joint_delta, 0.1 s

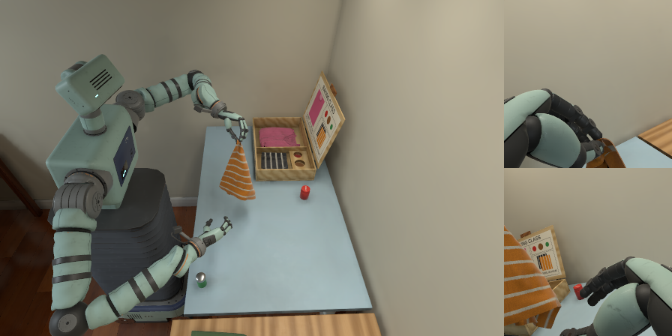R joints 6 65 -17 124 103 -16 33, 425 -179 213, 8 94 -35, 99 -2 17, 39, tips 13 13 105, 18 65 106, 3 65 106. L joints 81 60 -49 123 69 -65 111, 495 18 414, 20 -66 -72, -94 9 -34, 0, tips 13 -36 103, 18 -47 104, 3 -46 103. Torso joints 259. Base. Camera 512 -771 1042, 3 72 -70, 100 -2 2

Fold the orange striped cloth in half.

R500470506531212495777499t500500500i500500500m500500500 L522492482500484461557500t502490496i499509497m500501499 T499 B500500500
